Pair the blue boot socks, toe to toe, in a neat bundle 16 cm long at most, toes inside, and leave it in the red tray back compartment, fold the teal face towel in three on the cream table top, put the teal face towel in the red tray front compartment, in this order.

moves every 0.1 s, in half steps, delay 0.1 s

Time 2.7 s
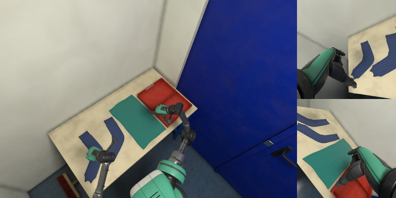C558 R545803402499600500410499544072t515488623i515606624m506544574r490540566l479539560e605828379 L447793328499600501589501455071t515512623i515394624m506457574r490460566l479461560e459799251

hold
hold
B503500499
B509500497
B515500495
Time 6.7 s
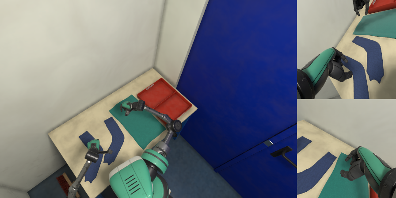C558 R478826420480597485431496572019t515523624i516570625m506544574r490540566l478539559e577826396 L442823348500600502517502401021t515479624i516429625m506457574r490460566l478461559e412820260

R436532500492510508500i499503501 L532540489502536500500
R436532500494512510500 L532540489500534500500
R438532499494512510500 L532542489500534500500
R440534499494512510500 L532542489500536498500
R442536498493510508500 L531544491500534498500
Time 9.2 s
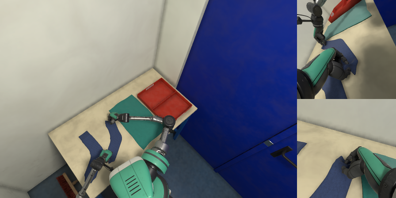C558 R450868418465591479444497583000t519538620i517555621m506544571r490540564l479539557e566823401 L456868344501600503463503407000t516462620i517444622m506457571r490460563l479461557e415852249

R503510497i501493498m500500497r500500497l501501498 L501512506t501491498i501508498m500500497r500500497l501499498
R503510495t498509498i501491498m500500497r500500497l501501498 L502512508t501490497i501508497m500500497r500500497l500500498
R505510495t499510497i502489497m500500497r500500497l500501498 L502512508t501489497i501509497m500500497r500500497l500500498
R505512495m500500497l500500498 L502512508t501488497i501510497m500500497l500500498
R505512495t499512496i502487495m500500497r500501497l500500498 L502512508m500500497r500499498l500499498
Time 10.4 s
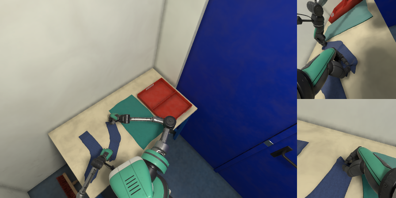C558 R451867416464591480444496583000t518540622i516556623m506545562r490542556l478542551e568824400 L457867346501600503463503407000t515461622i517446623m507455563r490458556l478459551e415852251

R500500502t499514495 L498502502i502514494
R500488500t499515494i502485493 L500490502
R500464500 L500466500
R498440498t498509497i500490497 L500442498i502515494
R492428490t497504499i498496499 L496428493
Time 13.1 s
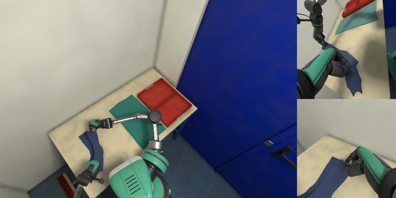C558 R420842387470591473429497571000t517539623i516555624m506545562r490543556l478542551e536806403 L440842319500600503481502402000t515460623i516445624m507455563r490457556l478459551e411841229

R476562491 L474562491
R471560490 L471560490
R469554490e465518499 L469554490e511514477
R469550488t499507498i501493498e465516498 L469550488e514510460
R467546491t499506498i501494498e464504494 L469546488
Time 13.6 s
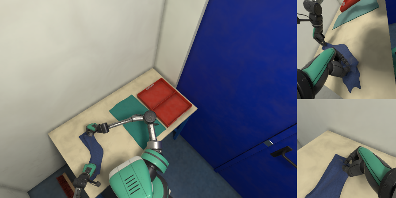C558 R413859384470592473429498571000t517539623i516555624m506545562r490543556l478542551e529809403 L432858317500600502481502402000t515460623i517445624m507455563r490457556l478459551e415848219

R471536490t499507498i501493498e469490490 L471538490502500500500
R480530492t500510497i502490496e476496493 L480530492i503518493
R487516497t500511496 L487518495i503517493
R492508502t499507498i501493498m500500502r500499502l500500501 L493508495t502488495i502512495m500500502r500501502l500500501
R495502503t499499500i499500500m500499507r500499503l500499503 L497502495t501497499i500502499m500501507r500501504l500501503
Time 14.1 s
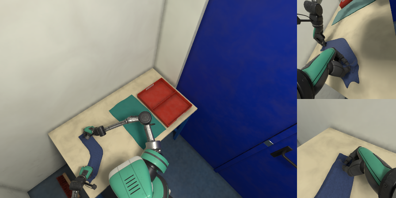C558 R407866383470591473429497571000t517539623i517555625m506545562r490543556l478542551e521809401 L426866315500600503481503402000t515461623i517446625m507455563r490457556l478459551e418850212

R497502503t498491501i498508501m500500507r500498508l501498507 L499502494t500508501i498491501r500503507l501502507
R497502505t498494501i499506501m500499508r500499505l501498506 L499500494t500506501i499494501m499501508r500502507
R495502505t498489501i499511501 L499500494t500513501i498488501r500501505
R495500505t498494500i499506500m500499504r500500502l500500502 L501502494t500508501i499492501l500500502
R495502503t498489500i499511499 L500502492t500513500i499487500m500500502r500500502
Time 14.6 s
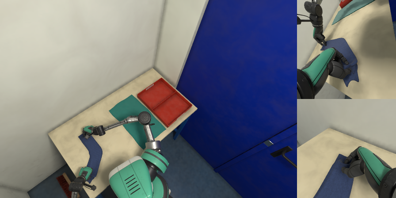C558 R405866384469591473430497571008t516531624i515564626m507544573r490541563l479539558e520809401 L425866313500600503481503402006t515469624i515438625m506457573r490460565l479461558e419850211

R497502503t499494500i500504500r500500502 L498500492t500508500i499491500
R497502505t499489500i500506500r500500502 L499502494t500513500i499487500
R497502505t499489500 L501502496t501511500i500489500
R497502503t499489500 L501500496
Lt501500500i500497500
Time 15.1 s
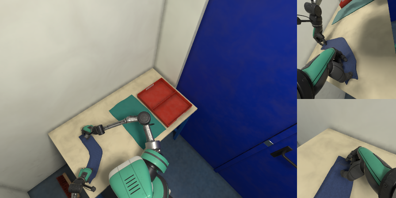C558 R404867385470591473430497571023t515519624i515572625m507543574r490540566l478539559e519809401 L425866312500600503481503402027t515483624i515423625m506457574r490460566l479461559e419849209

Rt498496500 Lt500486499i501511499m500500498r500500498l500500499
Lt501476496i502521497m500500497r500500497l501500497
Rt498499500 Lt501476495i502522496m500500497r500500497
R502496500t498500501 L500494500i502515496m500500497r500500497l501499497
R502484500t498501501 L500484500t500496500i500504500m500500497r500500497
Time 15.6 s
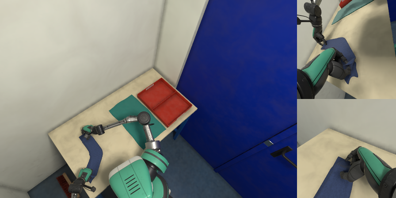C558 R404866385470591473430498571026t515516624i515572625m507543574r490540566l478539559e518809401 L425866311500600503481503402000t516461620i517442622m506457571r490460563l479460557e419849209

R504468501t500504500i501496499r500500499 L501468506500498500500t500501501i500500501r500500498l500500499
R509450502502498500500t501503500i500501500r500499500 L503454516500496500500t499508502i499494502m500500501r500500501l501501501
R524446507505496497500i500503500r500499500 L508456537500494500500t499515503i499488502m500499503r500500502l500500503
R548454512509492494500r500500501 L512468565500488500500t499519503i498484502m500499504
R570466520512490491500t500498500i499504500r500501500 L517482586500484500500t500510502i499492502m500500502r500500502l500500503
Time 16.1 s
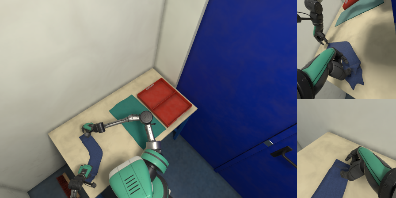C558 R408856386472593475428497569024t515519624i515573625m507543574r490540566l479539559e522805401 L426857317501600503485503401011t515471623i516434624m506456571r490460563l479460557e416848216

R585474524514488489500i500503500 L519488598500482500500t499509501i499492501m500500502r500500502
R591478525515486486500t500496500i500504500 L520492600500482502500t500503500i500498500m500500502r500500502
R593478525517486484500 L519492598500482502500t500507500i500494500r500500502
R593478525517486484500t500495500i500504500e575518504 L518494582502484502500t500501500i500499500
R593480525517486486500e576528502 L512496557502488502500t500504500i500496500
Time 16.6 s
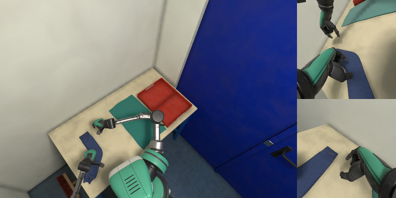C558 R432849393484598487420495560030t515515624i515578625m507543574r490540566l479539559e542805403 L432854343500600502501502400029t515483625i515423626m506456574r490460566l479460559e412846243

R591480523517486486500t500496500i500504500e573530498 L507498531t500503500
R589482522517486486500t500497500 L503500512
R574484519513488487500t500497500i500503500 L500500502502498500500
R550490514508492490500
R528494506505496495500
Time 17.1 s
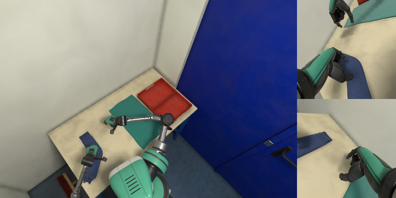C558 R455845399496600500413497549038t514510624i515583625m507543574r490540566l479539559e560813402 L433854349500600503506503400033t515487625i515420626m506456574r490460566l479460559e413845251

hold
hold
hold
L499514496500504500500
L500532492500506500500
R500500500 L499548488500506500500
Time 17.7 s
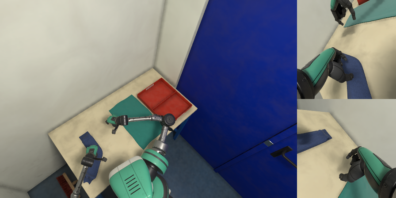C558 R457844400497600501413497548039t514509624i515584625m507543574r490540566l479539559e563814401 L433855349500600503504503400033t515487625i515420626m506456574r490460566l479460559e413846250

L497554488500506500500
L499548494500504500500
L502536498t500498500i500502500
L502518500t500493499i500506499m500500499r500500499
L500518502t501484498i501514498m500500497r500500497l500500498
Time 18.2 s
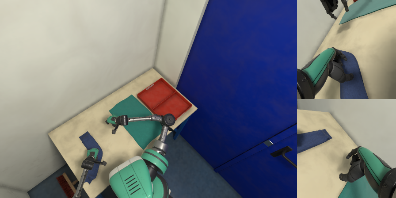C558 R457844400497600501413497548039t514509624i515584625m507543574r490540566l479539559e563814401 L433866347500600503500503400033t514487624i515420626m506456574r490460566l479460559e414852245

Lt503476496i502521496
L497516505t503477496i502519496m500500497r500500497l500500497
Lt503482496i502515496m500500497r500500497
L501512504t501490498i501509498m500500497r500500497l501500498
L500510502t501496500i500504500m500500497r500500497l501499498
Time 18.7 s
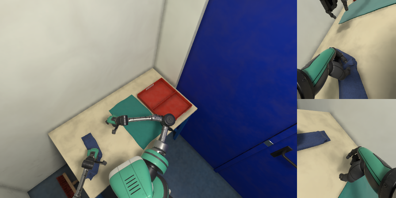C558 R457845400497600501413497549039t514509624i515584625m507543574r490540566l479539559e563815401 L433867348500600503500503400000t516463620i517443621m506456570r490460562l479460556e414852246

L498510502t501495500i500505500m500500497r500500497l500499498
L499510504m500500497l500500498
Lt501493499i501506499m500500497r500499498l500500498
L498512502t501494499i501505499m500500497l500499498
L499512504t501493499i501506499m500499498r499499499
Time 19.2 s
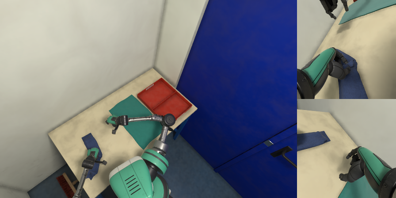C558 R457844399497600501413497548039t514509624i515584625m507543574r490540566l479539559e563814401 L433867348500600503500503400000t515463622i517444623m507456565r491460558l479460553e414852246

Lt502486496i502511496r499499499l500499499
L499512504t502485495i502513495
L499514504t502484495r500499499
L499514504i502514495r500499499l500500499
L499512504
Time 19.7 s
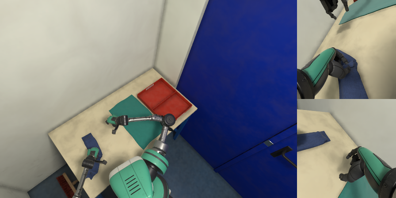C558 R457844399497600501413497548039t514509624i515584625m507543574r490540566l479539559e563814401 L433867349500600503500503400000t515462622i517445623m507455563r490459557l478458552e414852247

L498510502t502484494i502515494r500498499
Lt502483494
Li502515494
Lm500500499
Li502516493
Lt502482493
L500506502
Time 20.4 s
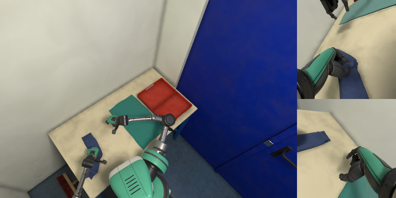C558 R457844399497600501413497548039t514509624i515584625m507543574r490540566l479539559e563814401 L433867349500600503500503400000t516462623i518445624m507455562r490457556l478458551e414852247

L500498500e496490501
L497478505
L494450511
L488430521
L480420531
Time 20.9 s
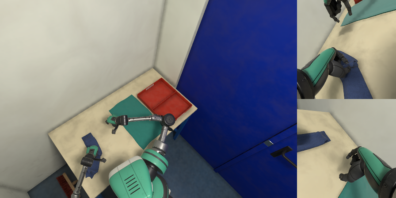C558 R457844400497600501413497549039t514509624i515584625m507543574r490540566l479539559e563815401 L432859351500600503500503400000t516462623i518444624m507455562r490457556l478458551e413848250

L474416540
L471414547
L470418552
L467420556
L466426559
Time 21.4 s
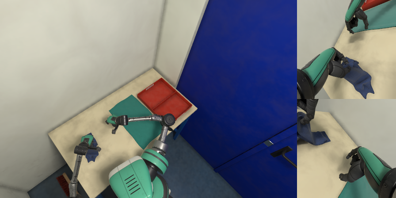C558 R457844400497600501413497549039t514509624i515584625m507543574r490540566l479539559e563815401 L424837363501600502500502400000t516462623i518444624m507455562r490457556l478458551e414834264

L463432557
L469444548
L479460535
L488478519
L495492507
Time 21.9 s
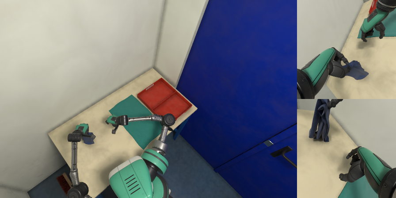C558 R457845400497600501413497549039t514509624i515584625m507543574r490540566l479539559e563815401 L417822376501600502500502400000t515462623i518444624m507455562r490457556l478458551e422819279

hold
hold
hold
hold
hold
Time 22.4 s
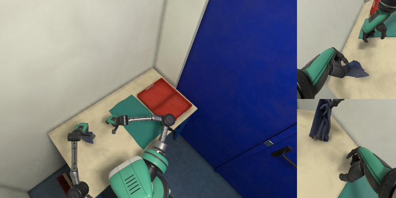C558 R457845400497600501413497548039t514509624i515584625m507543574r490540566l479539559e563815401 L417822376500600502500502400000t515461623i518444624m507455562r490457556l478458551e423818280

L505512495
L510526490
L520544479500498500500e479536470
L529558473500496500500e475544460
L532560468500488500500
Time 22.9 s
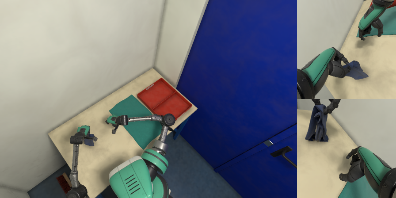C558 R457845400497600501413497548039t514509624i515584625m507543574r490540566l479539559e563815401 L420829373500600503501503400000t515461623i518444624m507455562r490457556l478458551e420823276

L534554466500478500500
L535546466500470498500
L534542466498464498500
L534540466498462500500
L534538466498464500500
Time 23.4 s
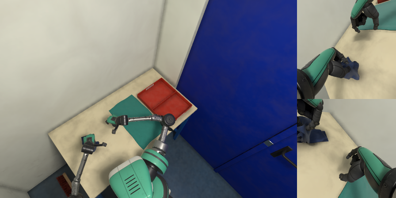C558 R457844400497600501413497548039t514509624i515584625m507543574r490540566l479539559e563815401 L429843364499600503527503404000t514461623i518444624m507455562r490457556l478458551e415833266

L535540464498468498500
L537540463500474500500
L540540460500484500500t503483494
L542540458
L540538458i502517493
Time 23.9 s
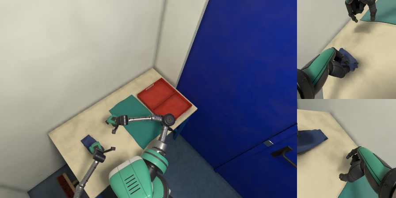C558 R457845400497600501413497548039t514509624i515584625m507543574r490540566l479539559e563815401 L439854354498600503549504413000t513461623i518444624m507455562r490457556l478458551e414839261

L539536463t504483493
L530528471
L520516481
L512506489t502491496i496511495m500500503r500501502l500501501
L507502494t501505500i494498499m500501506r500503506l501502505
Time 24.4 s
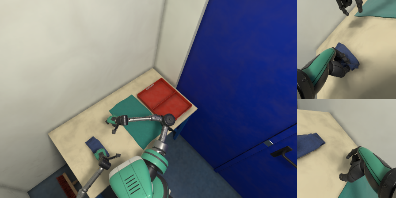C558 R457845400497600501413497548039t514509624i515584625m507543574r490540566l479539559e563815401 L447861346498600503548503413000t514459623i522445625m507455562r490457556l478458551e414845257

L505498495t502514502i495488501m500503509r500502509l501502507
L505496495t503515502i497486501m500501508r500501507l501501506
Lm500501504r500500504
L502498500t500504500i499496500m500500502l500500502
Lm500499502r500501501
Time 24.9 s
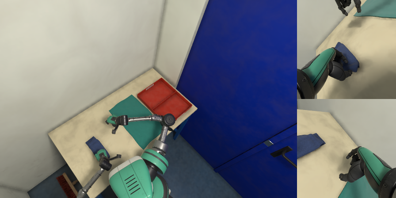C558 R457845400497600501413497548039t514509624i515584625m507543574r490540566l479539559e563815401 L448861345499600503548503412015t515475624i515432625m507458573r490459565l479461558e414845257

hold
Lt500501500i500499500
L502494498
L505482495t500501500i500499500e499484504
R496500493 L508466490t500504500i500496500
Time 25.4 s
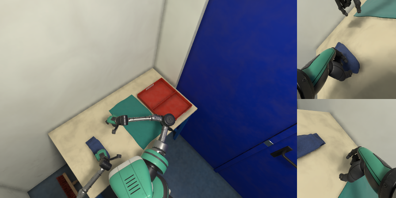C558 R457845400497600501413497548039t514509624i515584625m507543574r490540566l479539559e563815401 L448860345499600503548503412017t515476624i515430625m507457574r490460566l479461559e414845257

R489502480500502500500 L509450484t500501500i500499500
R476504458500504500500 L488450474t500505500i500496500
R462508437500506500500 L459462464t500501500i500499500
R452510422500508500500 L434476453t500504500i500496500
R448510413500508500500e420452499 L419484448498502500500t500501500i500499500
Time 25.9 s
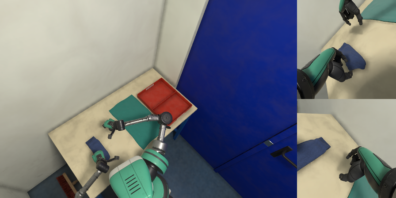C558 R451846389498600501414497552039t514509624i515584625m507543574r490540566l479539559e556809402 L443849338499600503548503412023t515480624i515427625m507456575r490460566l479461559e412840254

R448510411500508500500e410454493 L411486448t500504500i500497500
R448512413500508500500 L409486448500502500500t500501500i500499500
R451512417500508500500 L413488447t500503500i500497500
R453508418500506502500 L415488449500502500500t500501500i500499500
R461506433500506502500 L432490460t500502500i500498500
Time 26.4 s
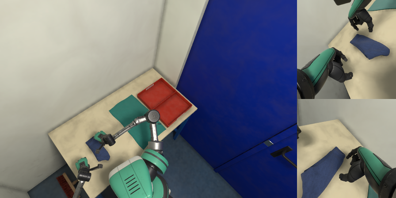C558 R437849366498600502419498558039t514509624i515584625m507543574r490540566l479539559e532796399 L419846324499600502547503412028t515483624i515423625m507456575r490460566l479461559e411841231

R474506455e449488481 L453494471e506492462
R487504476498502500500 L476496485
L491498496
hold
hold
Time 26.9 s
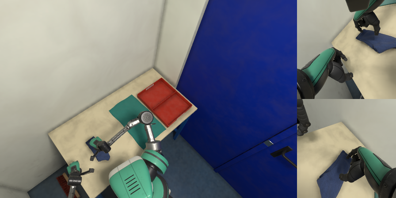C558 R432851357498600502420497560039t514509624i515584625m507543574r490540566l479539559e520792394 L410844318499600502546503411030t515484624i515422625m507456575r490460566l479461559e412840222

R500500500
R502510502500506500500 L502498500
R504522507500514500500
R505538511500522500500
R505550511500526500500
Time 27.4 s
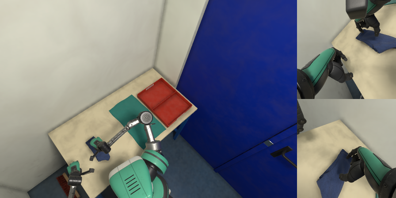C558 R432854358498600502425497566039t514509624i515584625m507543574r490540566l479539559e519792394 L410844318499600502546503411030t515484624i515422625m507456575r490460566l479461559e412840222

R504554509500522500500e473518498
R503552505500514500500e477530505
R503540503e485530507
R502526500500502500500t501503500i500498500e489526506
R504522499t502509500i501491500m500500499r500500499
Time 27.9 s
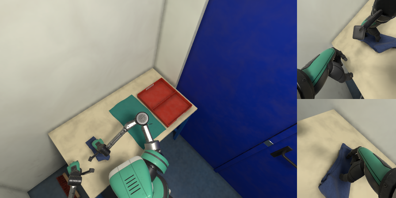C558 R432865360498600501435497576039t514509624i515584625m507543574r490540566l479539559e514797395 L410844318499600502546503411030t515484624i515422625m507456575r490460566l479461559e412839222

Rt502517499i501483499m500500497r500500497l500500498
R502520500502500500500t503523497i502477497l501500497
Rt503524496i502481496m500500497r500500497
R502518502t503521497i501487497m500500497r500500497l501501498
Rt502511499i500494499l500500498
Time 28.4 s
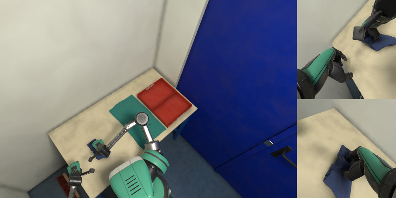C558 R433866359498600501435498576009t515528622i517562623m507543571r490540563l479540556e513799395 L410844318499600502546503411030t515484624i515422625m507456575r490460566l479461559e412839222

R502516502t501503501i499499501m500500499r500500499l500500499
R502516502t500496502i499505502m500500502r500500502l500500502
R502516502t500492503i499509502m500501504r500501504l500498503
Rt500493502i499505501
R504518499t500493503i499503501m500500502r500500502l500500502
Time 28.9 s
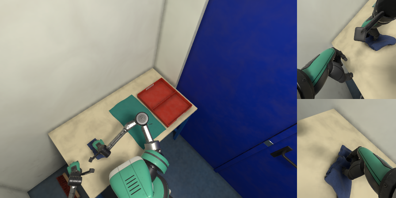C558 R433866359498600501435497576010t515531622i515568625m507544572r490541564l479539558e513798395 L410844318499600502546503411030t515484624i515422625m507456575r490460566l479461559e412839222

R506518499t500496502i499499500m500500502r500499502
R506518499t501498501i501497499r500499501
R504518499t501506499i502487497m500500499r500500498l501500499
R504518499t502513496i503480494m500500497r500500497l501500497
R504516499t502514496i503480494r500500497
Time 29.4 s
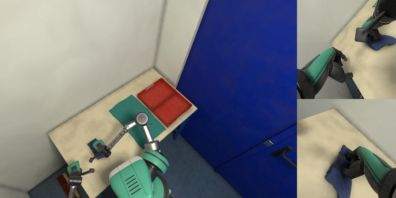C558 R434866358498600502435497576004t515535622i516565624m507544573r490540565l479539558e513798395 L410844318498600502546503411030t515484624i515422625m507456575r490460566l479461559e412839222

Rt502513496m500500497r500500497l501500497
R502514502m500500497r500500497
Rt502512496m500500497r500500497l500500498
Rt502512496i502485495m500500497r500500497l500500498
Rm500500497l500501498
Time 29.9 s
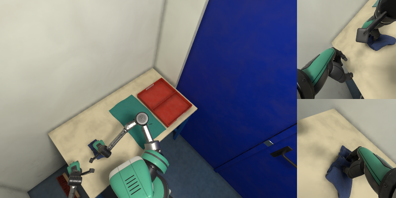C558 R434866358498600502435497576000t515538621i517561624m507544568r490540560l479539554e513798395 L410844318498600502546503411030t515484624i515422625m507456575r490460566l479461559e412839222

Rt501512496m500500497r500501498l500501498
R500512502t501513496i501484494m500500497r500501498
R500502502l500501499
R500490502m500501498r499501499l500501499
R500466502t502514496
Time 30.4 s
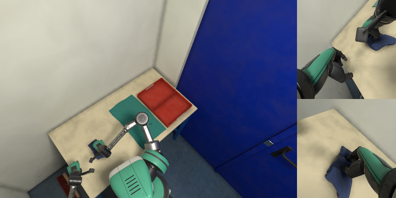C558 R434865358498600502435497576000t515538622i516560624m507544564r490541557l479541552e513798395 L410844318499600502546503411030t515484624i515422625m507456575r490460566l479461559e412839222

R502440500r500501499l500501499
R502418498t502514495i503484494r500501499e515478495
R500408500t502514495i503483494r500502499
R500410510
R499414523502498502500t502515495
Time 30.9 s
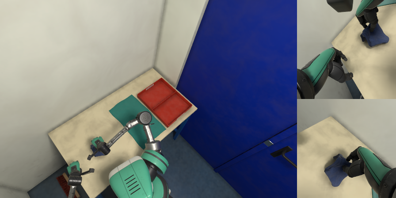C558 R434846358498600502435497576000t515539622i516560624m507545563r490543556l478542551e517793394 L410844318499600502546503411030t515484624i515422625m507456575r490460566l479461559e412840222

R497438550505496505500t502515494i503482493
R496464577506494507500 L500500502
R494482595506494509500t502515494e549530528 L495502515
R494488604508492510500e551536528 L488502531500496500500
R494492606508492510500e550536524 L479500554500490500500
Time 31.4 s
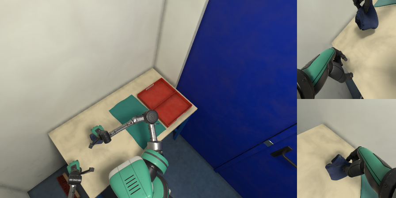C558 R433834377492599506432490572000t515539622i516560624m507545563r490543556l478542551e528793397 L409844321499600502547503412030t515484624i515422625m507456575r490460566l479461559e412840224

R494492606508492510500e547534520 L471498574500486500500
R494490606510492510500e545532517 L466500587500484500500
R495490608510492510500 L463500594500484502500
R494494606508492510500 L462500596500484502500
R494492606508492510500 L462498596502482502500
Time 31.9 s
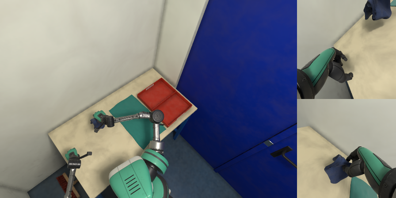C558 R431831407483598513428478565000t516539622i516560624m507545563r490543556l478542551e540801402 L401844342499600501558502418030t515484624i515422625m507456575r490460566l479461559e410837244

R494490606508492510500 L464500596502482502500
R494490606509492512500 L464500596502482502500
R494490604509492512500 L461498594502482502500
R494490604508492510500 L461498594502484502500
R494490602508492510500e493516504 L465500592503484503500e550454589
